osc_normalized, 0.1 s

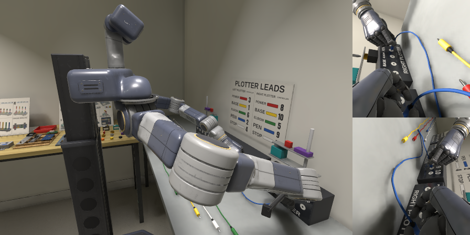R 535 -356 42, 56 3 -83, 0 100 3, 7, tips 18 31 107, 19 61 108, 6 44 65, -10 43 57, -22 42 52. L 536 -109 43, 54 -3 -84, 0 100 -4, 7, tips 19 -31 107, 18 -62 108, 7 -44 66, -10 -43 58, -23 -42 52. Base. Camera 39 -736 486, 29 92 -27, 95 -30 -1

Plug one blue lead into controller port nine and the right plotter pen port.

[0.000, 0.000, 0.000, 0.000, 0.000, 0.000, 0.89, 0.000, 0.013, 0.002, -0.001, -0.017, 0.000, 0.000, 0.000, 0.019, 0.000, -0.004, 0.014, 0.002, -0.007, 0.019, 0.000, 0.000, 0.000, 0.000, 0.000, 0.000, 0.90, -0.005, -0.016, 0.000, 0.004, 0.014, 0.004, -0.003, -0.002, 0.013, 0.000, 0.002, 0.012, 0.006, 0.007, 0.014, 0.000, 0.000, 0.000]
